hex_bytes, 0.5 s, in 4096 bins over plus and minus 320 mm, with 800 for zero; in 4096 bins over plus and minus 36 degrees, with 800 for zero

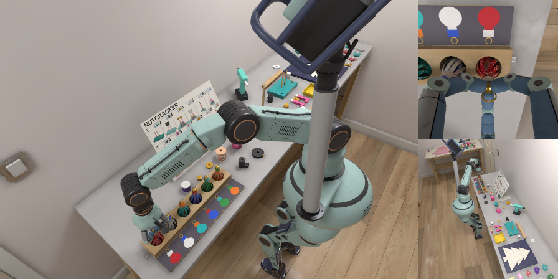R -249 870 443, 0 100 0, -94 0 -35, 7, tips 0 -11 132, 11 6 131, -10 5 132. Base. Camera 970, -4 70 71, 100 6 0

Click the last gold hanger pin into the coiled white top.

7FE809819800800800FFF800800800800800800800800800800800800
